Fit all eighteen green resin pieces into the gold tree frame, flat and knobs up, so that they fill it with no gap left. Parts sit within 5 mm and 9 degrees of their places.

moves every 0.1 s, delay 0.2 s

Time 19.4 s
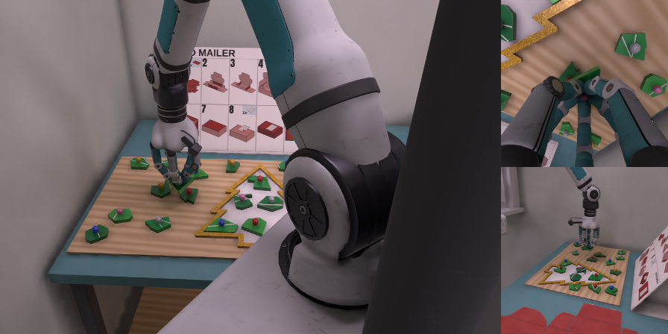C533 R463633447500600500405500531010t500488647i511496647m507510647r492511646l487496646e498497389

R555500480500476499500
R555501480500477499500
R555502480500477499500
R555503479500476499500
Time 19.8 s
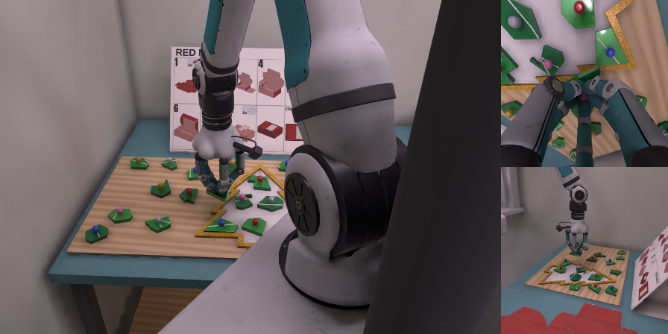C533 R486633439499600500400499496010t500488647i511496647m507510647r492511646l487496646e509489383

R555503479500477499500
R554504480500477499500
R547505483500480499500
R537508487500485499500
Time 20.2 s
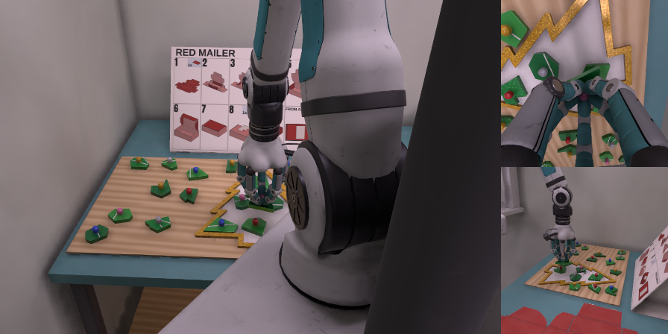C533 R513635429499600500409500459010t500488647i511496647m507510647r492511646l487496646e522485378

R522515492500491499500
R510520496500495499500
R503514499
R501505500
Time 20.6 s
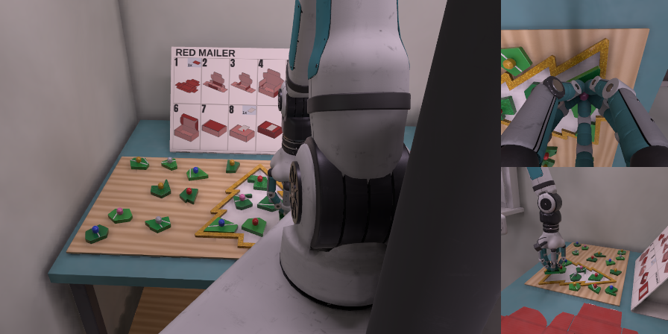C533 R524641425500600500417500445010t500488647i511496647m507510647r492511646l487496646e526486382

hold
hold
R500503499i494501497l505503498
R500507499500499500500
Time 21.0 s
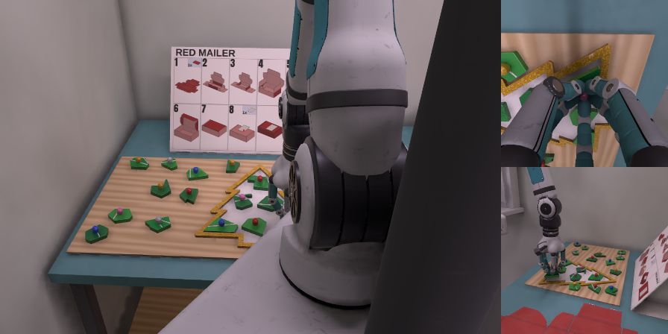C533 R524643425500600500417500445010t500488647i511496647m507510647r492511646l487496646e526487383

R500509499
R501509499
R502507498
R503504498
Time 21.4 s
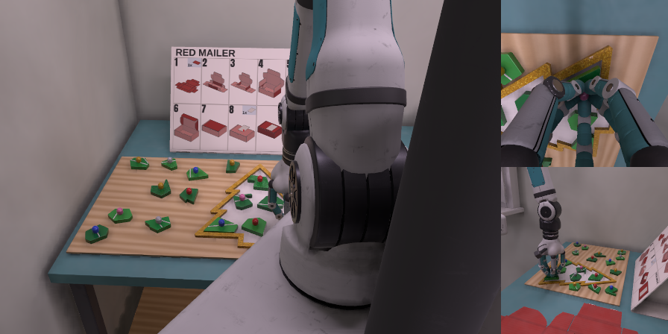C533 R524646425500600500417500444010t500488647i511496647m507510647r492511646l486496647e526489386

R502502498
R501501499
hold
hold
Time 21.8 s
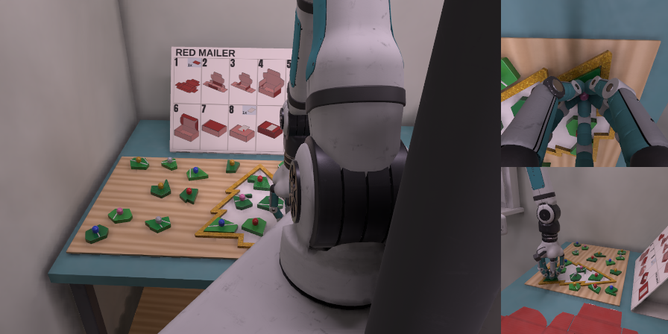C533 R525648424500600500417500444010t500488647i511496647m507510647r492511646l487496647e526490388

Rt500502499i497501499m498497499r502498499l503501499
Rt500501500i499500500m499500500r500499500l501500500
Rt500499500i501500500m500501500r500501500l499500500
Rr499501500
Rt500499499i501499499m501501499l499500499
Rt500498500i501499500r499501500l498500500
R500498499t500495500i504498500m503504500r497503500l495499500
R500494499t500496500i504499500r498503500
R500486499i504499500r499502500l498499500
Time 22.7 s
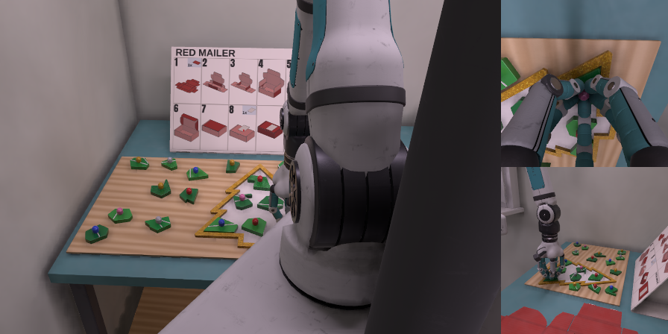C533 R525648424500600500417500444016t500484647i513495647m508512647r490513647l484495647e526490388

R500478500m501501500l501500500
R496471500t500498500i504499500m502502500r499502500l499499500
R490467501r499501500
R484474502t500498500
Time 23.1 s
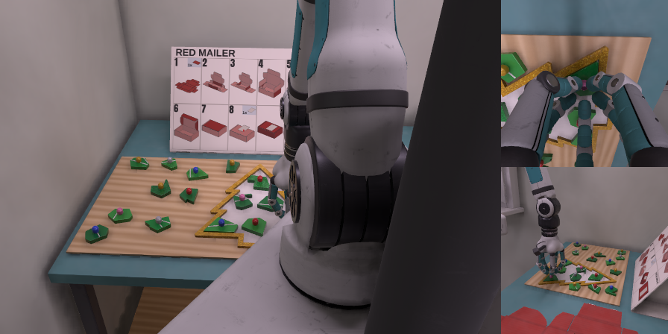C533 R524641424500600500417500444021t500482647i517494647m511515647r489515647l482495647e526487383

R478485503i501500500
R471494504
R466499504
R469504503m500500499
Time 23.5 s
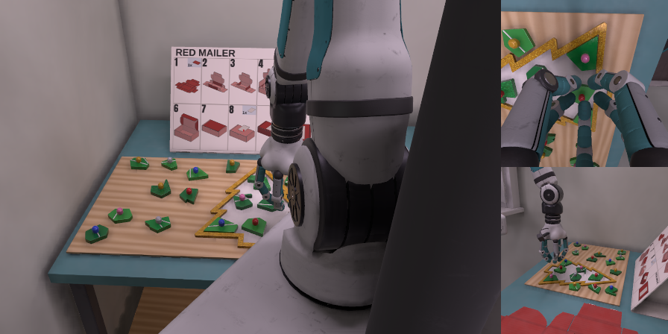C533 R516632425501600501417501444025t500480647i519494647m512517647r488516647l480494647e524482372

R475505503
R482498503
R488490501
R494490500500500501500
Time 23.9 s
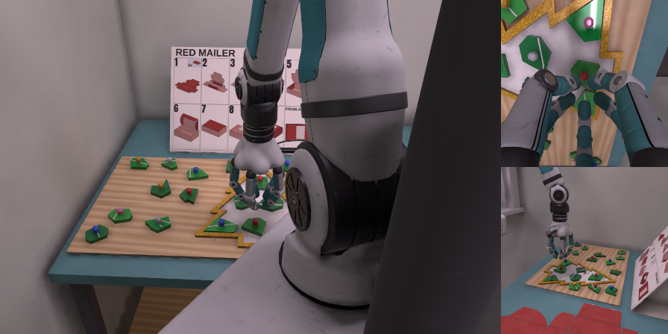C533 R504633427501600500417501444025t500480647i519494647m512516646r488516647l480494647e519484375

hold
hold
hold
R504514500
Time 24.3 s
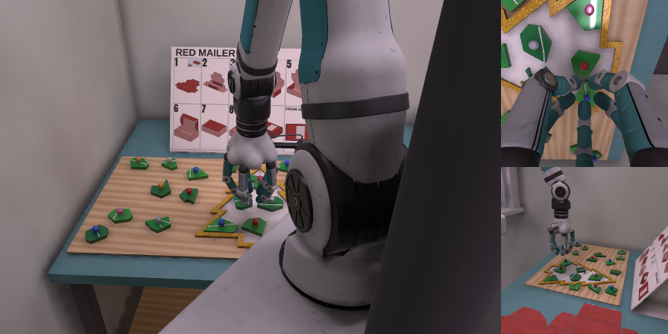C533 R501630427500600500417500444025t500480647i519494647m512516646r488516647l480494647e518483373

R506529500
R506536500
R504534500t500502500i498501500m499499500r501498500l503501499
R502524499t500505500i495502500m497497500r503496500l506502499
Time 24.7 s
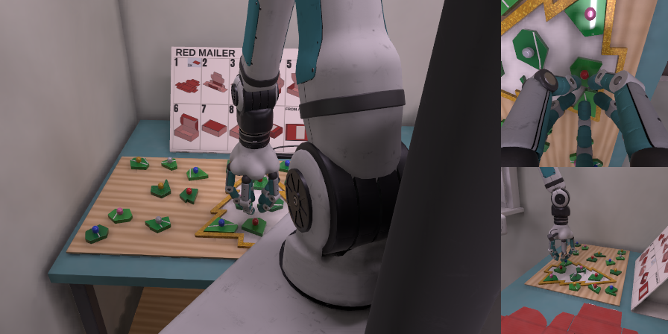C533 R503638427500600500417500444025t500480647i520494647m512516646r488516647l480494647e517485378

R501514499i495502500r503496500
Rt500505500i494502500m497496500r503496500l505501500
R501501499t500505500i494502500m497496500r503495500l505501500
Rt500505500i494502500m498496500r503495500l504501500
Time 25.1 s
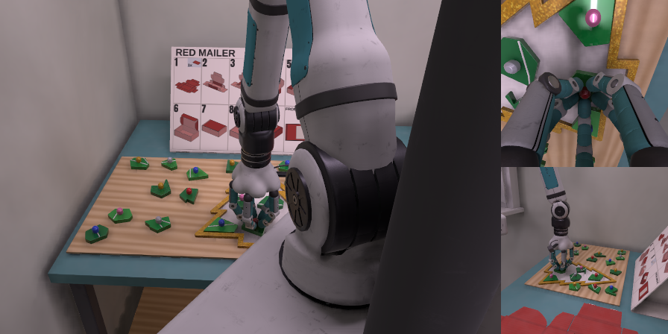C533 R504648427500600500417500444017t500484647i516495647m510514646r490513647l485495646e514491388

Rt500505500i496501499m497496500r502497499l505502500
Rt500502499i496501498m499498499r503497498l503501499
Rt500504497i492502495m497495496r505494495l506502496
hold
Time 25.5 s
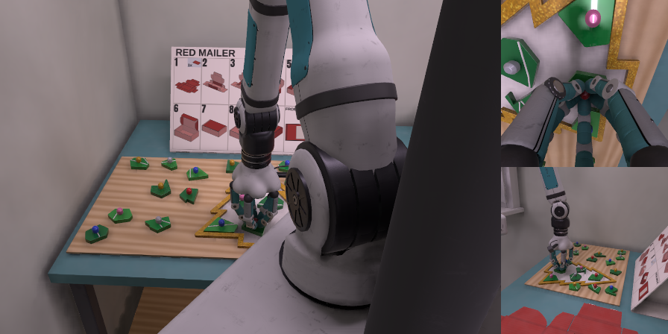C533 R504647427500600500417500444011t500488648i512496648m508512648r492511648l488496648e514491388

R500499499
R500494500
R500486500
R499475501
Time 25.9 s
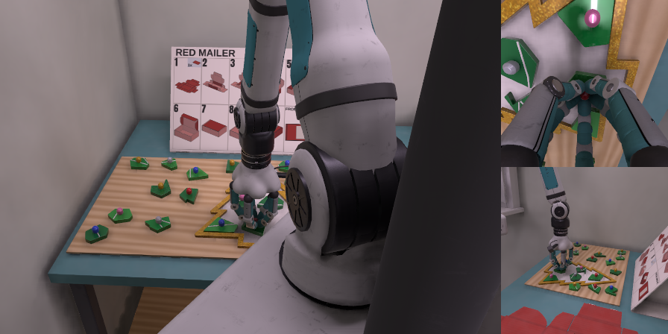C533 R503647427500600500417500444010t500488647i512496647m508511646r492511647l488496647e515491388

R496469503500501500500
R488475507500502500500
R480486512500503500500
R476498516499503500500
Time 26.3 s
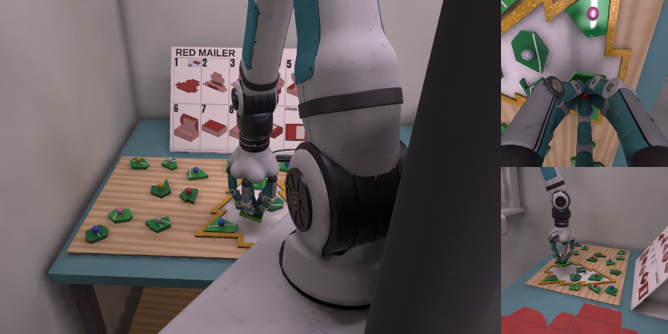C533 R502637428500600500417500445010t500488647i512496647m508511646r492511647l488496647e516486381

R478507515499503500500
R486516510i493503496m497497498r504494497l506501497
R494521504501501501500
R499515501
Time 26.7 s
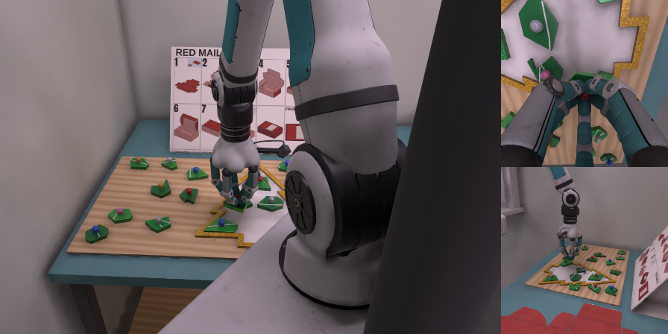C533 R492639434501600499414500448010t500488647i512496647m508511646r492511647l488496647e511490385

hold
R501499499500500500500
hold
hold
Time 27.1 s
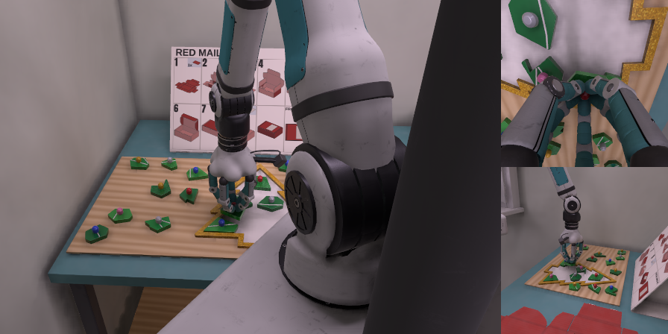C533 R492643435500600500414500449010t500488647i512496647m508511646r492511647l488496647e510492388

R500503500
R500506500
R500508500
R500508500
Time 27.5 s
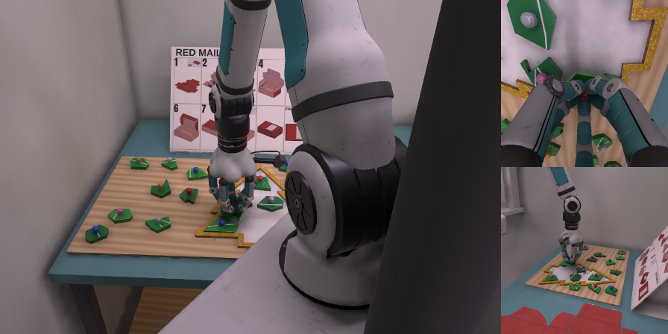C533 R492644435500600500414500449010t500488647i512496647m508511646r492511647l488496647e510492388

R499507499
R498504499
R499502499
R500501499
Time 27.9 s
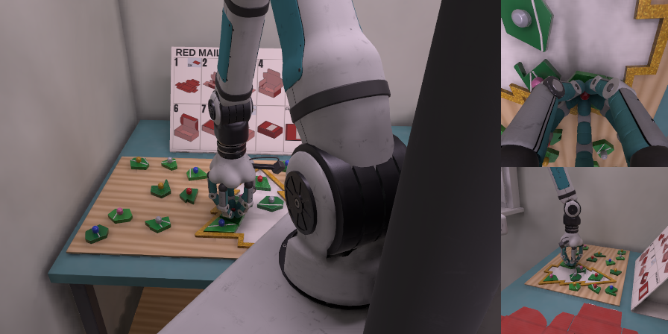C533 R491647435500600500414500449010t500488647i512496647m508511646r492511647l488496647e508494391

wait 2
Rt500503498i495502497m498497498r503495497l504501497
Rt500501499i498501499m499499499r501498499l501500499
Rt500499500i501500500m500501500r500501500l499500500
Rr500501500
Rt500499500i501500500m501501500r499501500l499500500
Rt500499500i501500500m501501500r499501500
R501497500t500497500i503499500m502503500r498503500l497499500
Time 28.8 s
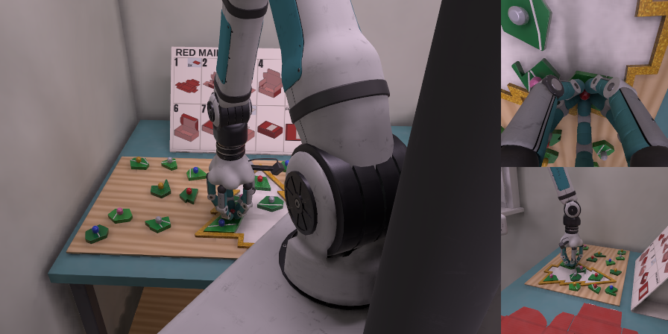C533 R491648435500600500414500449013t500486647i513496648m508512646r491512648l487495647e508495391

R501494500t500496500i504499500m502503500r498503500l496499500
R501487499m501502500l497499500
R501479500t500499500i502499499m500499500r500501499l499500500
R503470504500499500500t500497500i503499499m502502500r499503499l497499500
R505466510500497500500r499502499
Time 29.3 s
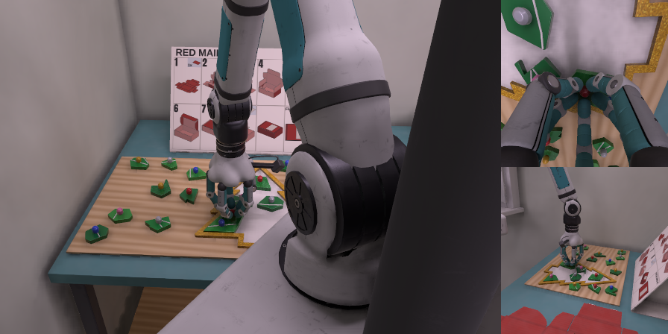C533 R491645435500600500414500449020t500483647i517495647m510515646r489514647l484495647e509493389

R508474517500495500500
R510485524500493500500
R514493531500490500500
R517496537500489500500
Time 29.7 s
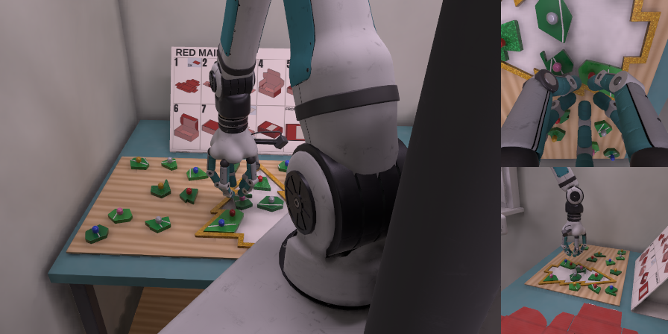C533 R493633439500600500416500445024t500480647i519494646m512516646r489516646l481494646e513488383

R518499540500488500500
R517502539500488500500
R515505533500490500500
R513506526501492500500
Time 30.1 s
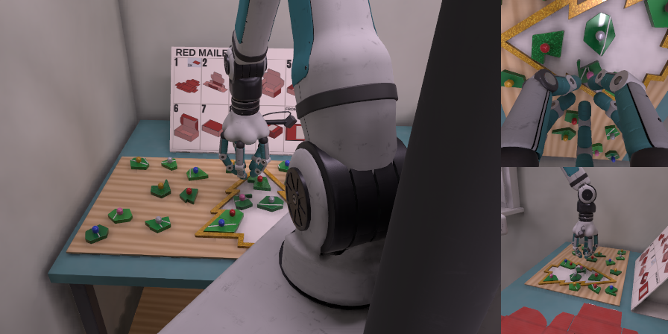C533 R499631454500600500426500433025t500480647i519494646m512517646r488516646l481494647e516492389

R509498519501494500500
R506489513501496500500
R504489506
hold
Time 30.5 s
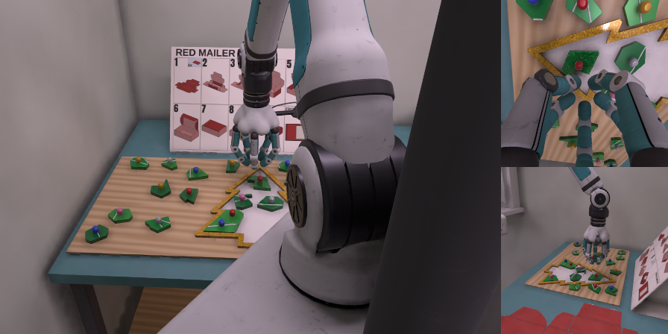C533 R504632467499600500436499423025t500480647i519494646m512517646r488516646l481494647e518497397

hold
hold
hold
hold
R500499498
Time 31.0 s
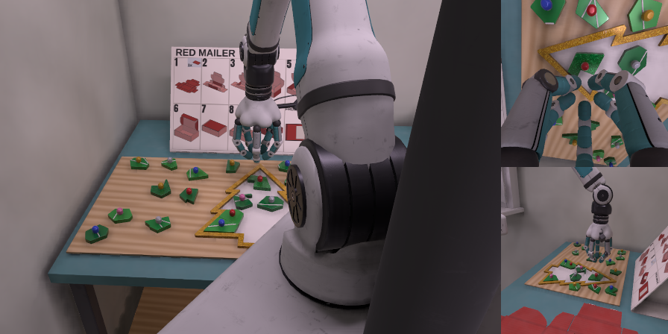C533 R505630468500600500436500423025t500480647i519494646m512517646r488516646l481494647e518496396

hold
R500499499500499500500
hold
hold
R504514500
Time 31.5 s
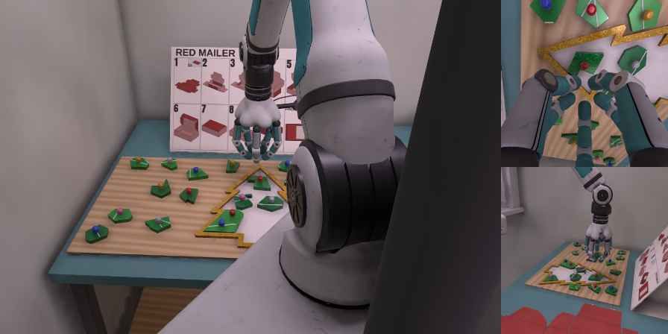C533 R505630468500600500437500422025t500480647i519494646m512517646r488516646l481494647e518496396

R506528500
R506535500
R504533500t500502500i499500500m500499500r501499500l502501500
R502524500t500505500i495501500m498496500r502496500l505502500
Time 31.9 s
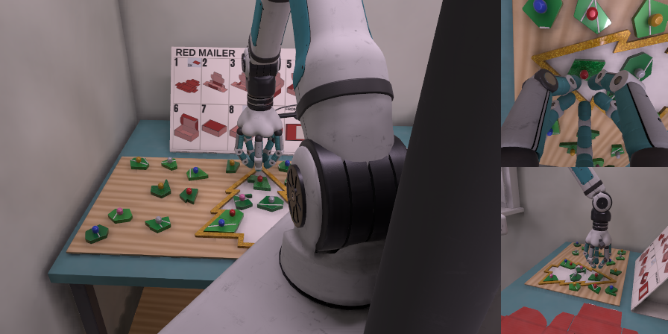C533 R506638469500600500437499422025t500480647i519494646m512517646r488516646l481494647e518499400

R501513499t500505500
R500505499t500505500i495501500m497496500r503496500l505502500
Rt500505500i495502500m497496500r503496500l505502500
Rt500505500i495502500m497496500r503496500l505502500
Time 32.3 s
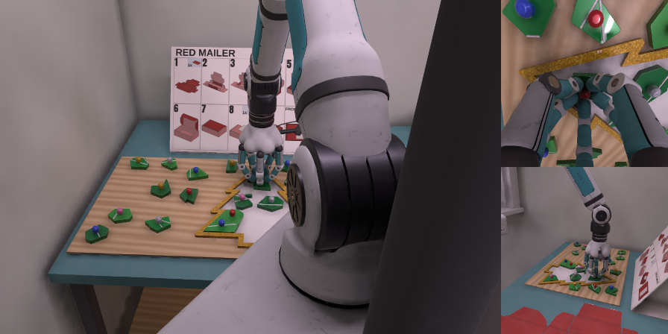C533 R507648469500600500437499423017t500485647i515495647m510514646r490513647l485495647e517505406

Rt500505500i495502500m497496500r503496500l505502500
Rt500502499i498501499m499499499r501498499l503500499
Rt500504497i494502496m496495496r504495496l507502496
hold
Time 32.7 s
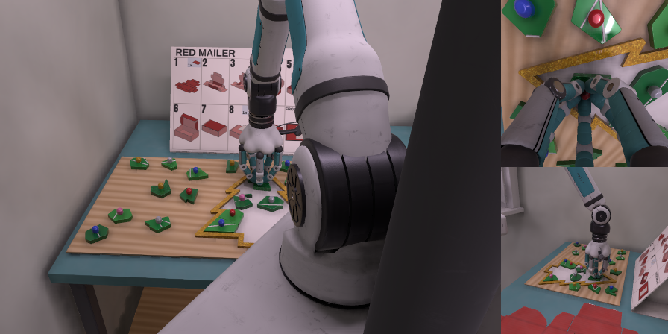C533 R507648469500600500437500422011t500488648i513496648m509511648r492511648l488496648e517505406

R501498499l506502496
R501493499
R501486498
R500476496
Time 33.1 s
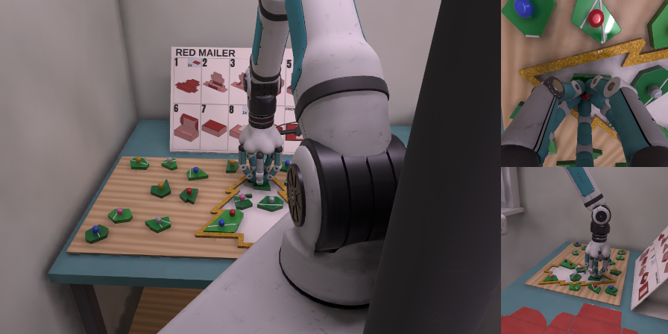C533 R507647469500600500437500422010t500488647i512496647m508511646r492511647l488496647e517505405

R499469492
R498474483500499500500
R497484472500498499500
R496491460500497499500
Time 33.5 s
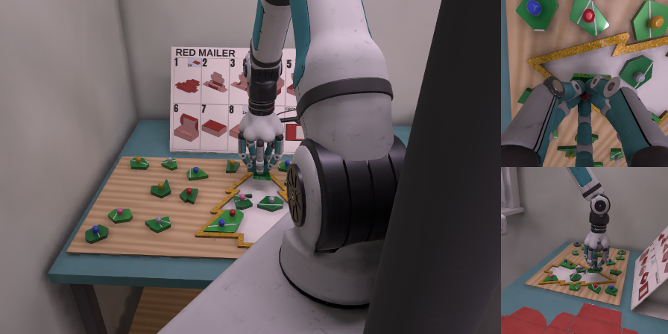C533 R507636465499600500437500422010t500488647i512496647m508511646r492511647l488496647e518498398

R495494453500497500500
R495496449499497501500
R495498449499497500500
R495502449500496500500
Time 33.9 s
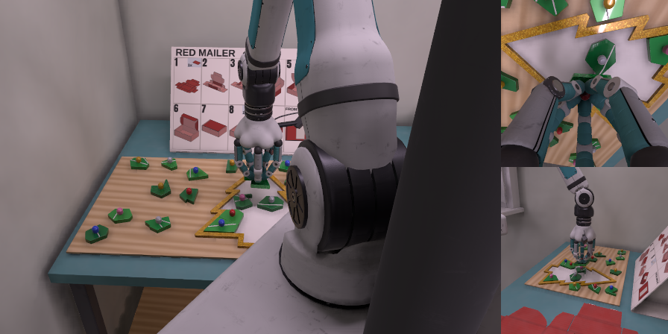C533 R504634446500600500441500420010t500488647i512496647m508511646r492511647l488496647e518490387

R495505450500496500500
R496506457499497500500
R497509466
R498516480
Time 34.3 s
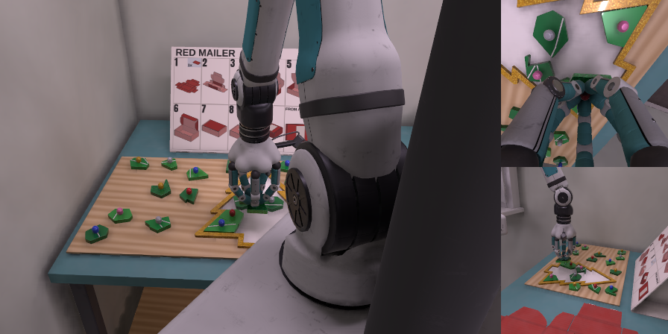C533 R503635428500600501444501417010t500488647i512496647m508511646r492511647l488496647e517485379

R499521491500499501500
R500515497
hold
R501499500500500500500
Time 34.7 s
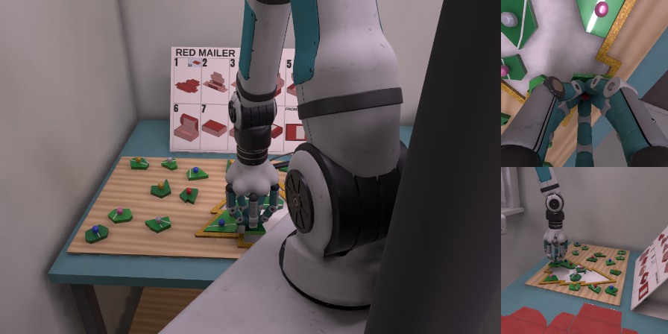C533 R502642420500600500446500416010t500488647i512496647m508511646r492511647l488496647e515486380

hold
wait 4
R501500501
hold
R500499500
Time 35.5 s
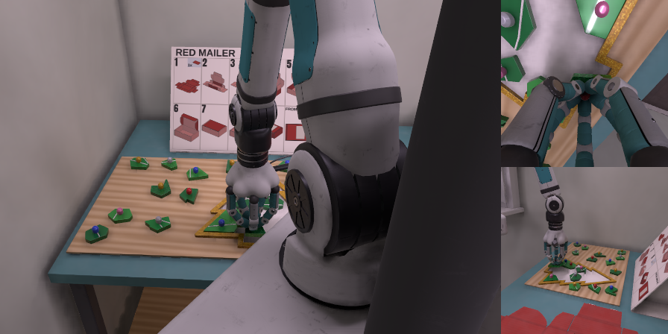C533 R502643420500600500446500416010t500488647i512496647m508511646r492511647l488496647e515487381

R500499499
Ri494501497m498496498r502495497
R501501500
R501504500500498500500
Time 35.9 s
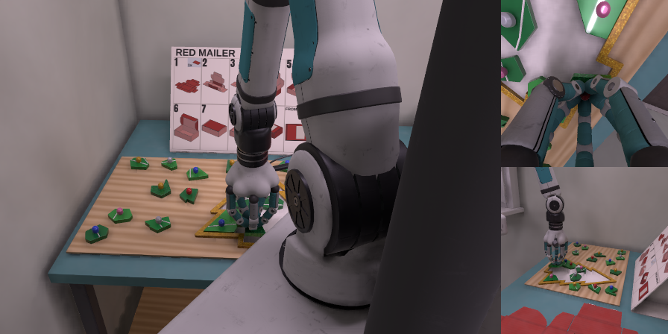C533 R502643421500600500446500416010t500488647i512496647m508511646r492511647l488496647e515487381

R500507500
R500509500
R499508499
R498505498
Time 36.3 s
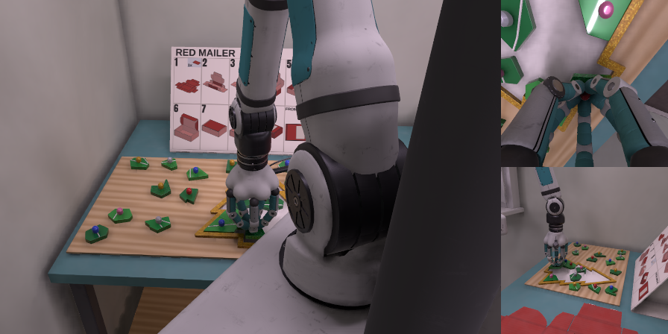C533 R502645421500600500447500415010t500488647i512496647m509511646r492511646l488496647e514488383

R498503498
hold
R500501499
hold
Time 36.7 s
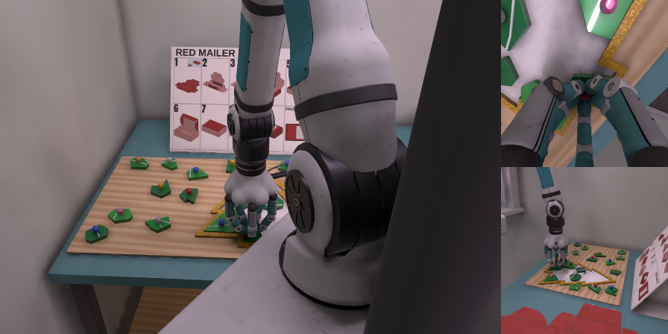C533 R501648420500600500447500415010t500488647i512496647m509511646r492511646l488496647e513490386

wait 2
Rt500502499i497501498m499498499r501498499l503501498
R501499499500499500500t500501500i499500500m500499500r500499500l501500500
Rt500499500i501500500m500501500r500501500l499500500
Rm501501500r499501500
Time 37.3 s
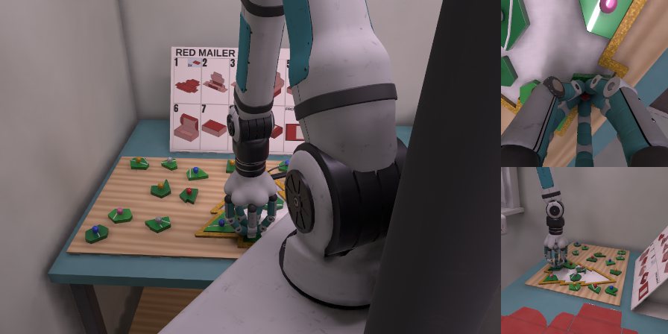C533 R501648420500600500447500415011t500488647i512496647m509511646r492511646l488496647e512490386

Rt500499499i501500499l499500499
Rt500498500i501499500m501501500r499501500l499499500
R500497500t500496500i504499500m502503500r498503500l496499500
R500494500t500496500
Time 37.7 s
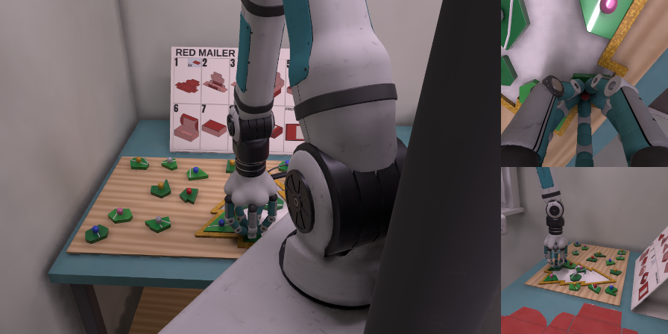C533 R501648420500600500448500414014t500486647i514496647m509512647r491512647l487496647e513490386

R501487499m501502500r499502500l497499500
R500479500500501500500i501500500
R495471504500502500500t500497500i503499500m501502500r499502500l497499500
R489467508500502500500i502499500
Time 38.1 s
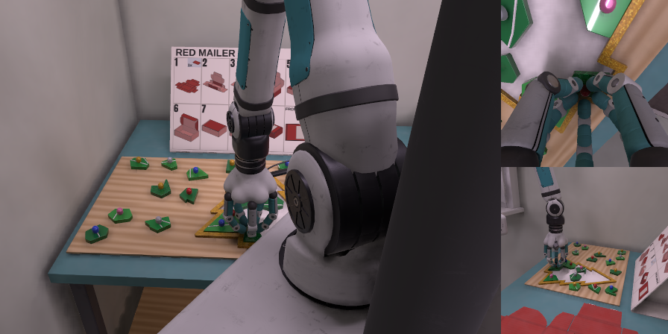C533 R501645420500600500448500414020t500482647i517495647m511515647r489514647l484495647e513488383

R481474514500503500500
R474485519500505500500r499501500
R465493525499506500500
R458495530499507500500
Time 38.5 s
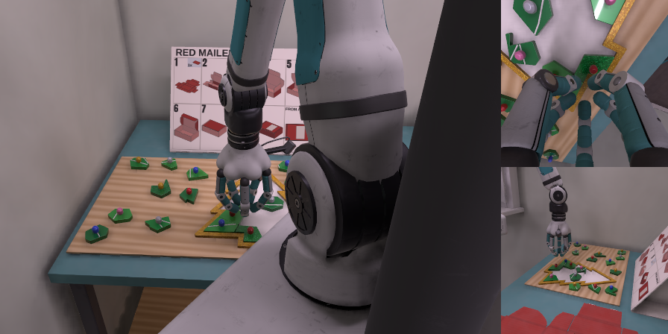C533 R494632425500600500444500417024t500480647i519494647m512516647r488516647l481494647e514484374

R455496532500508500500
R455497532501508501500
R455499532500508501500
R455500532500508501500
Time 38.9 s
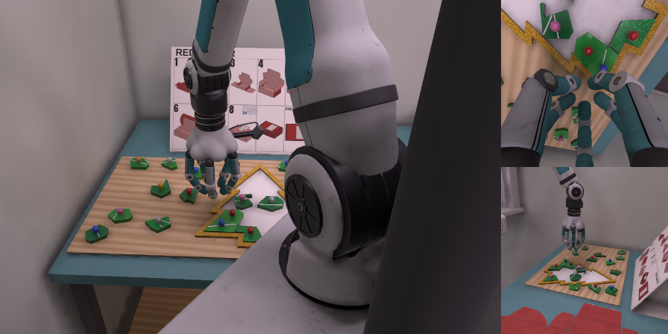C533 R476630437501600500436500424025t500480647i519494647m512516647r488516647l481494647e505490382

R455502532500508501500
R457504531501508501500
R463506527501507500500
R470506521500505500500
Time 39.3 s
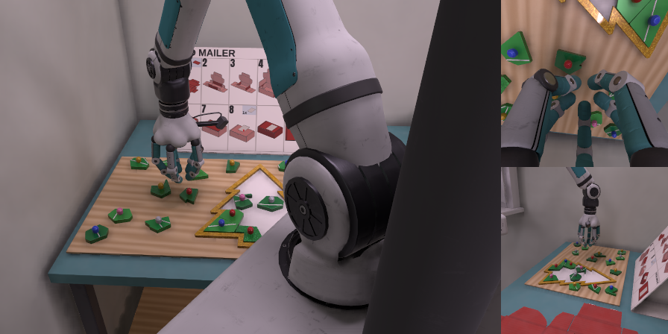C533 R459631450500600499428500431025t500480647i519494647m512516647r488516647l481494647e497497389

R479498515500504501500
R486489511501503501500
R493489505
R498495501
